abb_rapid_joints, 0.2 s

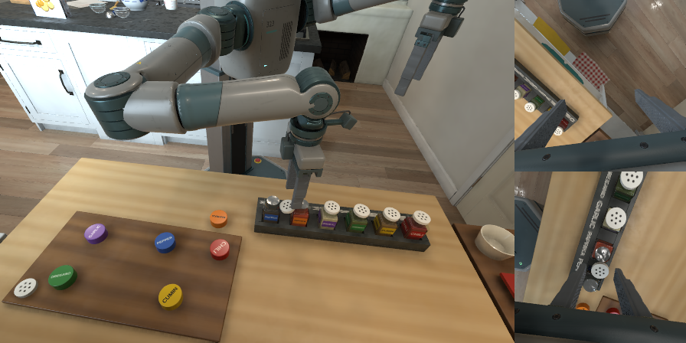R joints 82 69 -75 115 -90 97 -1, 516 -412 136, 1 1 -100, 73 -69 0, 52. L joints 112 12 -89 86 -69 97 -105, 586 -17 318, 0 0 -100, 0 100 0, 128. Torso joints 615. Base. Camera 703 -799 593, -45 58 -68, 75 65 5
T_ROB_R: MoveAbsJ [81.6,68.9,-75.0,114.9,-89.9,97.0,-1.1], vmax, fine, tool0;
T_ROB_R: g_MoveTo 52.0;
T_ROB_L: MoveAbsJ [111.6,12.2,-89.1,85.8,-69.3,96.8,-105.1], vmax, fine, tool0;
T_ROB_L: g_MoveTo 128.0;
Set_torso [615.1];
Set_base [0.0,0.0,0.0];

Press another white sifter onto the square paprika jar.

T_ROB_R: MoveAbsJ [77.1,76.6,-73.5,118.5,-90.2,84.1,-3.8], vmax, fine, tool0;
T_ROB_L: MoveAbsJ [111.7,12.2,-89.1,85.8,-69.3,96.8,-105.0], vmax, fine, tool0;
Set_base [0.0,0.1,0.0];
